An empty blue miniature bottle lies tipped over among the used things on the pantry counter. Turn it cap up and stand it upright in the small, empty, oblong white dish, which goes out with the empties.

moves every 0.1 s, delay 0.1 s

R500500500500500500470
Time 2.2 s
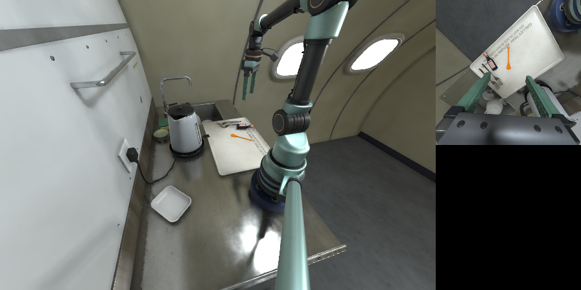C541 R537567413500600499449499414080

R500504503500497500500
R501511509500493500500
R502522516500488500500
R502533524501482500500
R503540528501479500500
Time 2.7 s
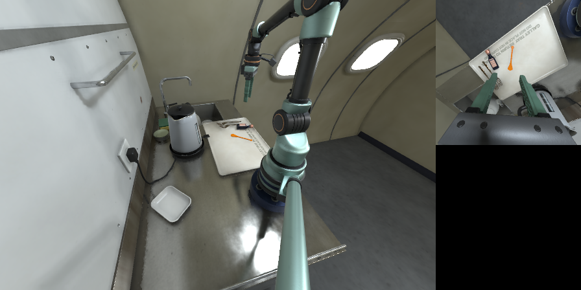C541 R538574418500600499461499408050

R504543527501480500500
R504544525501481500500
R504545523501482500500
R504544520501486500500
R503543515501489500500
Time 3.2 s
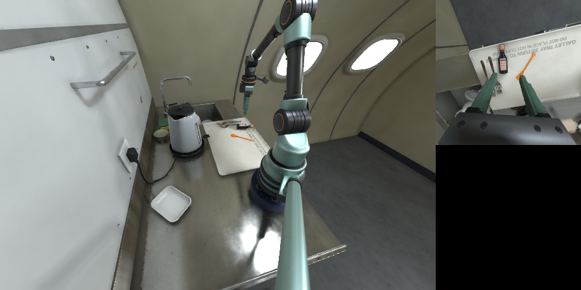C541 R540598431500600499496499400050

R501534510501493500500
R501522505501496500500
R501511502
R500504500
hold
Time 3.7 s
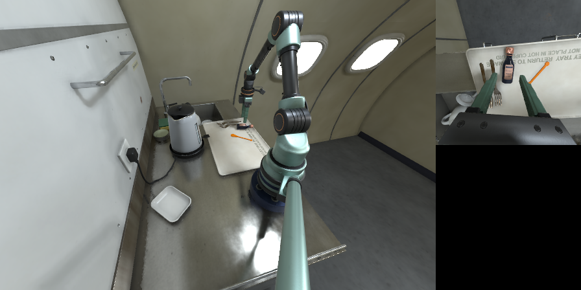C541 R541612435500600500506500400050

R500500500
hold
R499506500
R499515501
R499523501500499500500
R499529501
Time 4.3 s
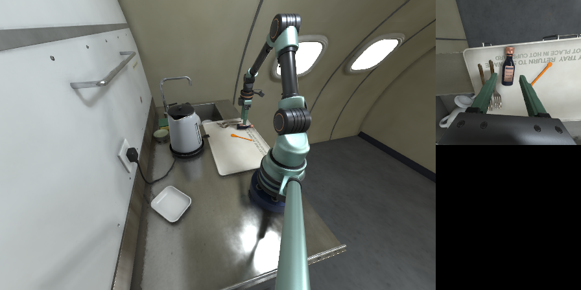C541 R540616435500600500506500400050

R499526501
R500518500
R500509500
R500503500
hold
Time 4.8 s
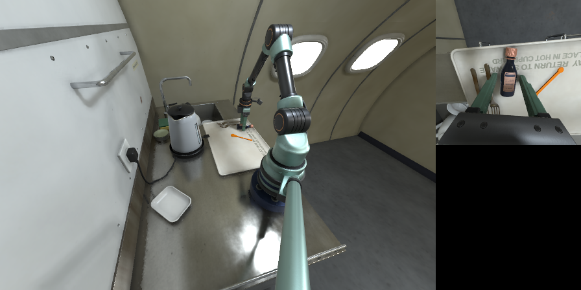C541 R540626435500600500507500400050

hold
R500500500500500500481
hold
hold
hold
R500498500500501500500
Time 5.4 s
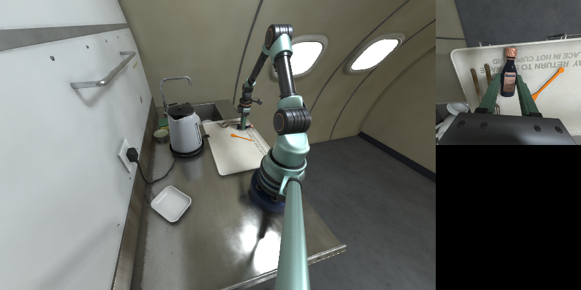C541 R540626435500600500507500400034

R500492499500504500497
R500486499500510500500
R501484499500521500500
R501486498499532500500
R501491498500537500500
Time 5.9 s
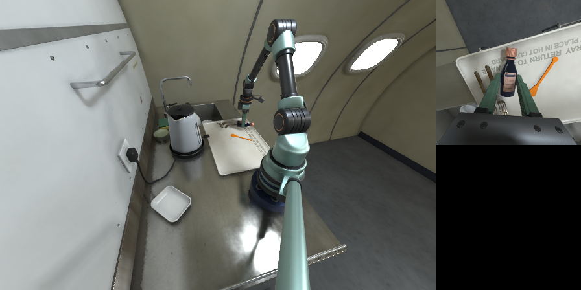C541 R540621435500600500483500401034

R501496498500538500500
R501499497500538500500
R501500497500539500500
R501502498500539500500
R501505498500537500500
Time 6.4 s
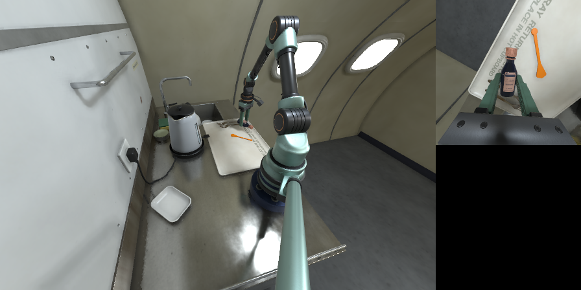C541 R541619433500600500421500438034

R501510498500535500500
R501514498500531500500
R501514499500519500500
R500511500500508500500
R500506500
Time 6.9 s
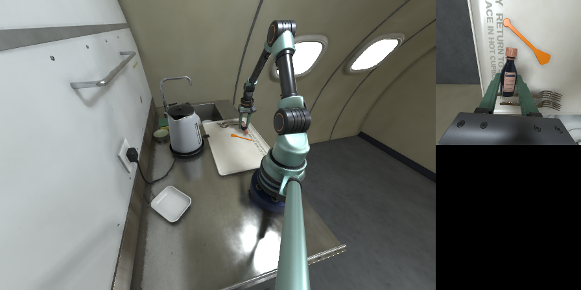C541 R541625432500600500401500485034

R500502500
R500500500500500500500
hold
R500500500500500500511
hold
hold
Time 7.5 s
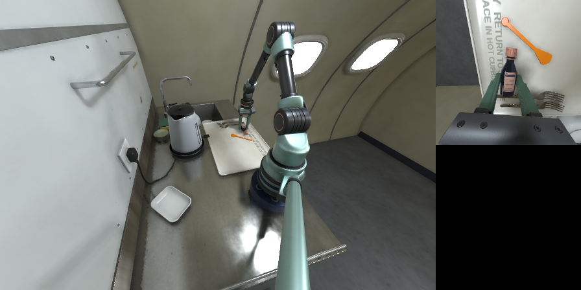C541 R541626432500600500401500486035

hold
R500500500502500500500
R500498501508500501500
R500497501515500502500
R500497502523500503500
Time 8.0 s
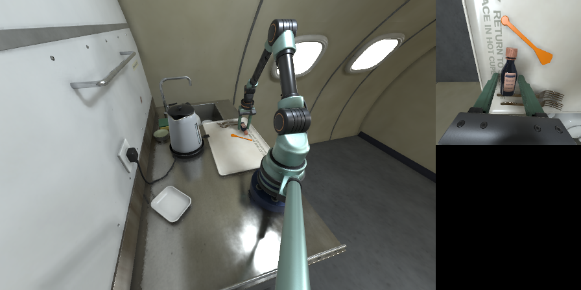C541 R541626433499600509401500486045

R500497502528500504500
R500497502529500504500
R499497502529500504500
R499499502528500504500
R500500502526500504500
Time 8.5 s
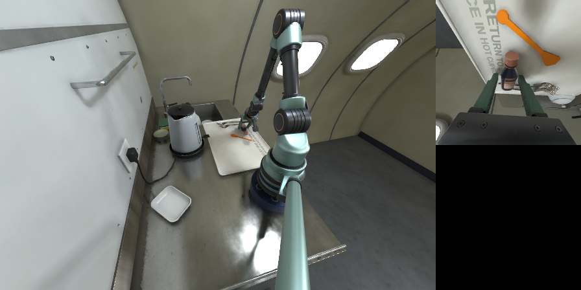C541 R541625433492582557401500486045

R500500502524500504500
R500499502519500503500
R500499501512500502500
R500499501506500501500
hold
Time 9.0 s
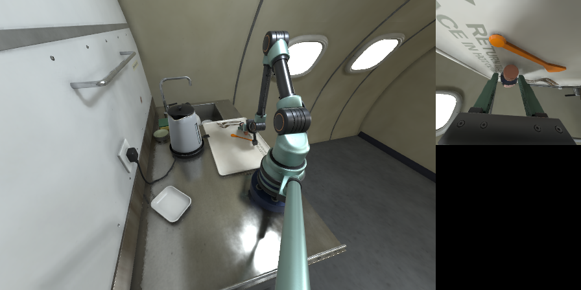C541 R541625433489558581401500487045

R500500501
hold
R500500500500500500487
hold
hold
R500500500500500500497
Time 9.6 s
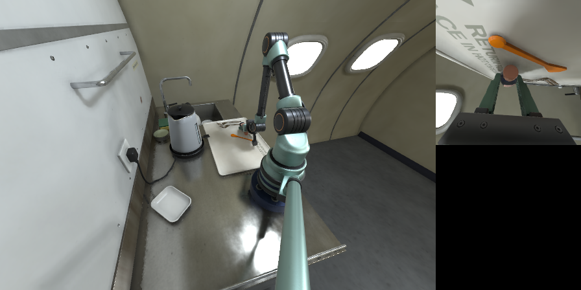C541 R541625434489557581401500487034

R499497499498500500500
R498489496493500500500
R495481491487500500500
R489479483482499501500
R484479478479500502500
R481480475478501502500
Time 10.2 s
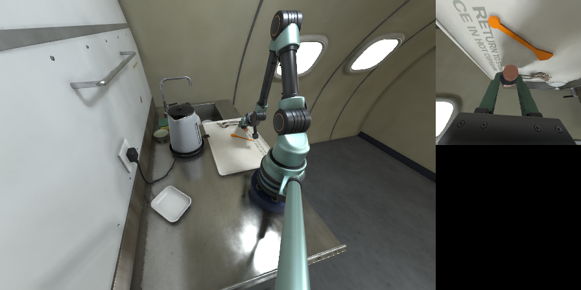C541 R539618429488571570401497487034

R476483464475501501500
R472486453472502501500
R467488446471504499500
R462490443472506498500
R458492441477507496500
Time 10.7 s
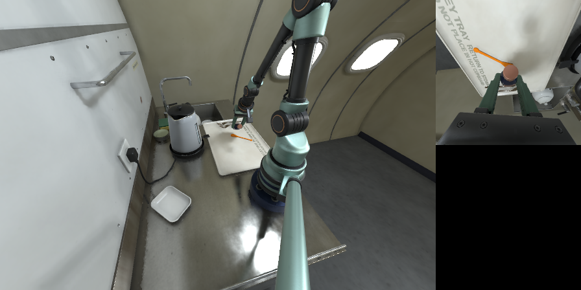C541 R526609409489595529401490494034

R457495441482507495500
R457498442488507495500
R458500443493509496500
R460501444496514498500
R459501445499519500500
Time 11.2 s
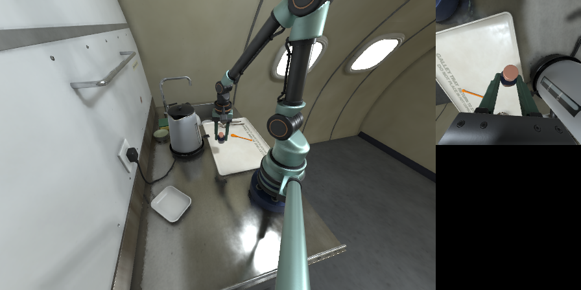C541 R504606378499600501401499511034

R458501446501525504500
R457501447501530508500
R457501446499533512500
R457500443496533515500
R459499440493531519500
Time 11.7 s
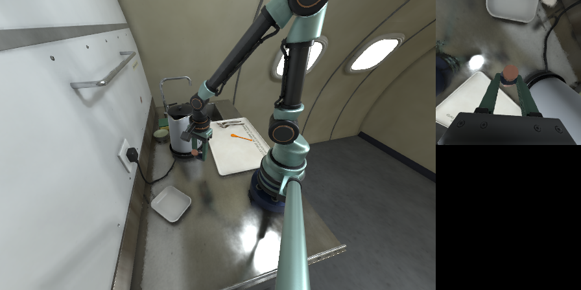C541 R481606350490599503418490556034

R460498437489527522500
R464502438485524523500
R470510442481521523500
R479516455482516519500
R490518475488510511500
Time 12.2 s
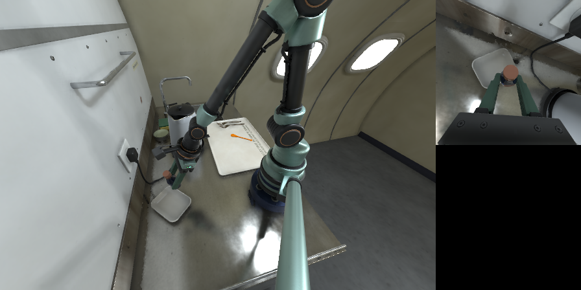C541 R461607320453588496461484591034

R497514489494505505500
R499506496497502502500
hold
hold
R501505500
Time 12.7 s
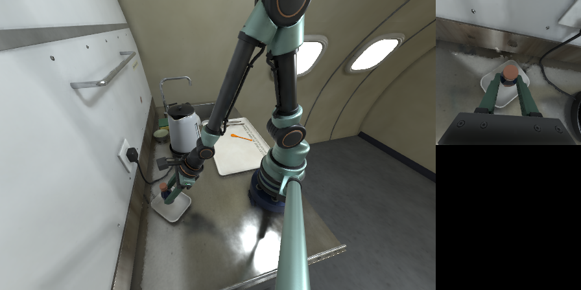C541 R459612314443582491473491596034

R502509499
R501511499
R501513500
R501512500
R500509500
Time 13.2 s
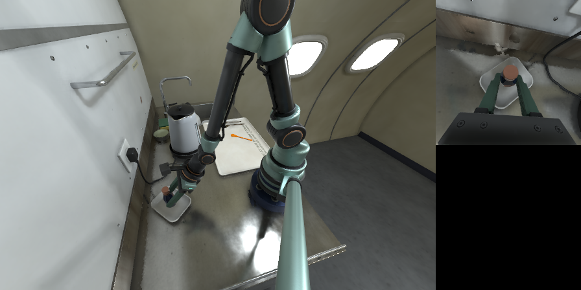C541 R460618313443582491472491596034

R500506500
R500503500
R500502500
hold
hold
R500500500
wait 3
R500500500500500500520
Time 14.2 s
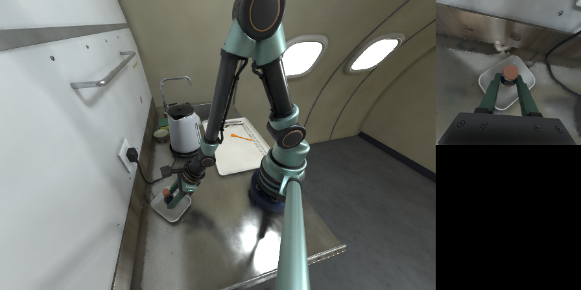C541 R459620313443582491472491596034

hold
hold
hold
R501497500
R504491501501500498500
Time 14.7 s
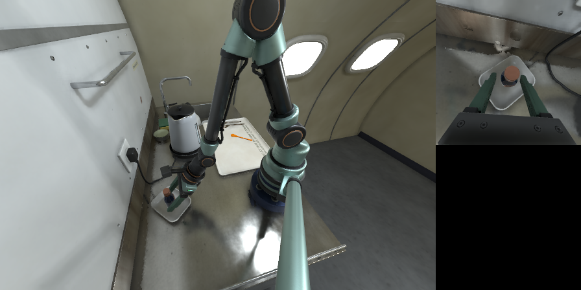C541 R459620313443582491472491596054

R508481502501500494500
R512468502502500490500
R514459502502500487500
R514457502502500486500
R513461502502500487500
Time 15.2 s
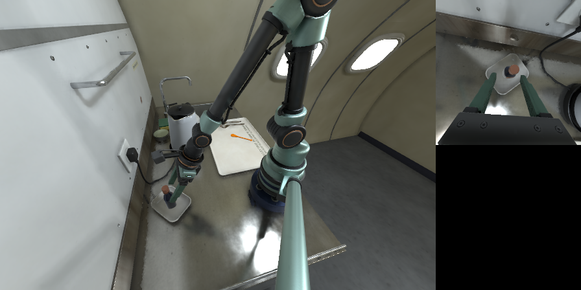C541 R465604314457590493471493595054

R510473502502500490500
R505485501501500493500
R502494500
hold
hold
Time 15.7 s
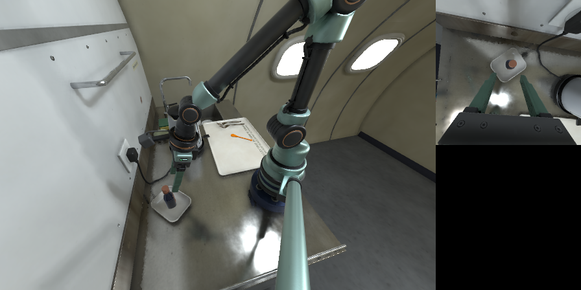C541 R468593315470595495470495595054

hold
hold
hold
hold
hold
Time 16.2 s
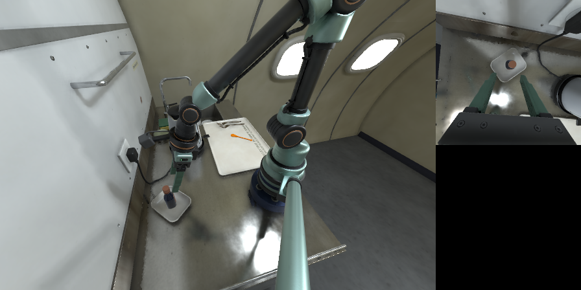C541 R468593315470595495470495595054

hold
hold
hold
hold
hold
